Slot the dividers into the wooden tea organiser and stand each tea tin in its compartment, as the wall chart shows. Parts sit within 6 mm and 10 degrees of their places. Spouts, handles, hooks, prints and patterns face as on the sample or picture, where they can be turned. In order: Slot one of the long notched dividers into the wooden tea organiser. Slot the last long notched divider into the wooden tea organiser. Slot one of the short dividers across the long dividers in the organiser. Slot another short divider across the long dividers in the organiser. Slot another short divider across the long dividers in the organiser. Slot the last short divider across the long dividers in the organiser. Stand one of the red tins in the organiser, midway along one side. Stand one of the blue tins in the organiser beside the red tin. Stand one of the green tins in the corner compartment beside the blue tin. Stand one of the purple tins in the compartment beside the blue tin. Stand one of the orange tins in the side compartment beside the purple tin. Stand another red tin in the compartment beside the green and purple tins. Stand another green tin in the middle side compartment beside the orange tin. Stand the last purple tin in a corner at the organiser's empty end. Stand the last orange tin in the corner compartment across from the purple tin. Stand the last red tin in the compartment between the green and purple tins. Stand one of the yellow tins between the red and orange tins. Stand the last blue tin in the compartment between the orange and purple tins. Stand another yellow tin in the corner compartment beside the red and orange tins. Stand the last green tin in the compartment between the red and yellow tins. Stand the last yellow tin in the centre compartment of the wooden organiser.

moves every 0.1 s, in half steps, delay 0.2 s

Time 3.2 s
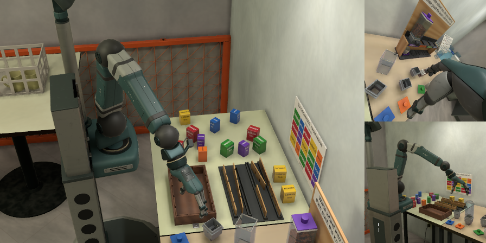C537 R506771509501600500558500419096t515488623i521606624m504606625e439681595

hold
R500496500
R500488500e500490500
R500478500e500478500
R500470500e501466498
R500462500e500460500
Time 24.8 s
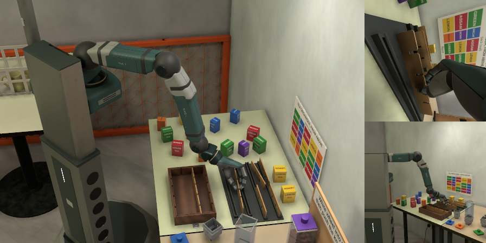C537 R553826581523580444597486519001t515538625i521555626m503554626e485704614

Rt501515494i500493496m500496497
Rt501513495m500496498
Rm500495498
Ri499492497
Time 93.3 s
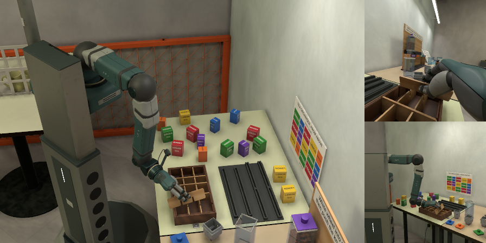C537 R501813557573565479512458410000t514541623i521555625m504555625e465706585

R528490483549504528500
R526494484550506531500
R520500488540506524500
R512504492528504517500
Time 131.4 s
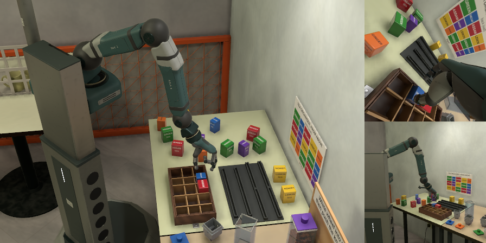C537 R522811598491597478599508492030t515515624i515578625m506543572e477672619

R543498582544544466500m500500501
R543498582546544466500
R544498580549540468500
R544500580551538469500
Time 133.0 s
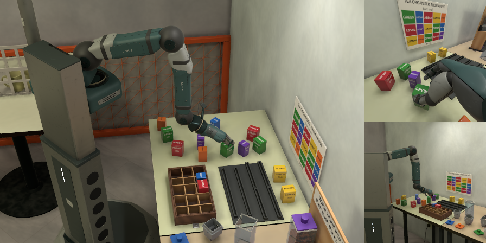C537 R547815641550574545567500426031t515515624i515578625m506543574e489691638

R501530503501500498500
R499524502
R500512500
hold
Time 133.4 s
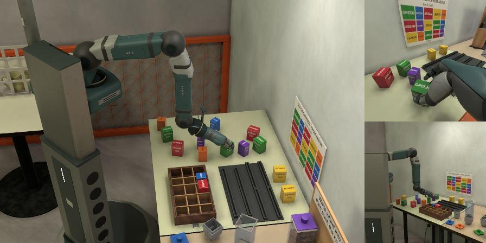C537 R547821641550574545567500426031t515515624i515578625m506543574e490696638

hold
Rt500505500i500495500
hold
Rt500505500i500495500
Rt500504500i500495500
Rt500504500i500495500
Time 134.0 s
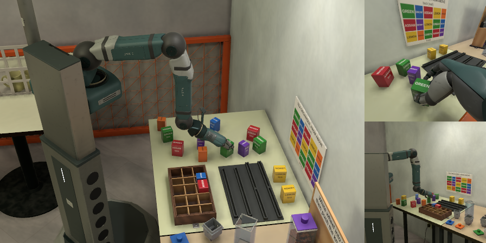C537 R547821641550574545567500426025t515519624i515575625m506543574e490697638

Rt500504500i500498500
Rt500503499i500497499
Rt501504499i501495499m500500497
Rt500504499
Rt501505499i501494499m500500497
R500500500m500500497
Rm500500497
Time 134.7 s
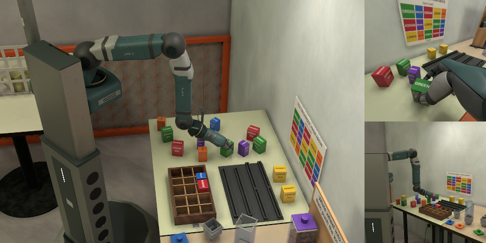C537 R547821641550574545567500426022t515521624i515572625m506543571e490697638

hold
R500500500499500502500m500500497
R502498501493494508500
R504498501484486513500
R506498502474476522500
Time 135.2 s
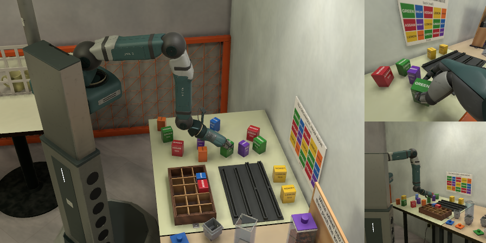C537 R547821641549575545567500426021t516521624i515572625m506544567e490696638

R506496502467468528500
R507496505466462527500
R507496505465460523500
R506498507467458519500
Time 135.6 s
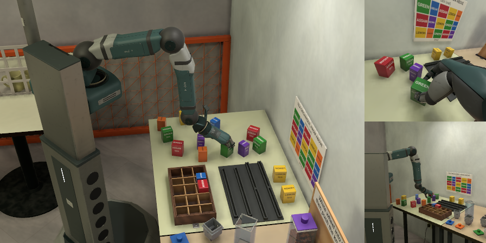C537 R547821641527589535581499441021t516521624i515571625m506543566e489689639

R506498507466454516500t498506499m500501500
R504498506465452512500
R502500505467452508500
R500500506465452506500
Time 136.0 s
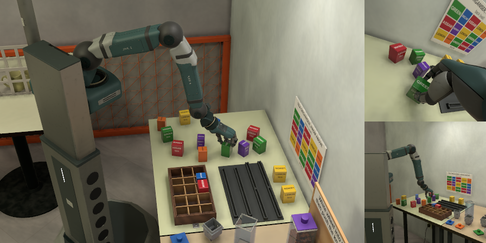C537 R548821642506599516596499471022t515521624i515571625m506544566e488686641

R500500506467452502500t500505500
R500500506466452499500
R499502508465452495500
R497502507465454490500
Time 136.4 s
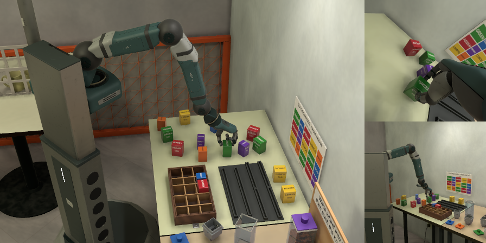C537 R547821642501600491600499507022t515521624i515571625m506544566e488686643

R496502505464454488500
R494504504463456485500t501506499
R493504506464458482500
R491504505464462477500
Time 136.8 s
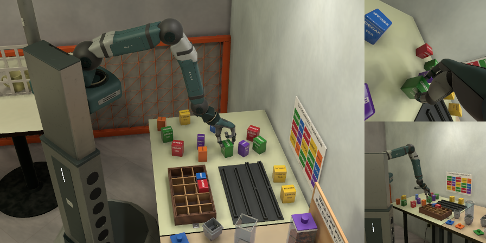C537 R547821642516593467591499541022t514521625i515571625m506544566e489687645

R492500503465466475500
R492472499473476481500
R489442489487490490500
R469438458502510501500
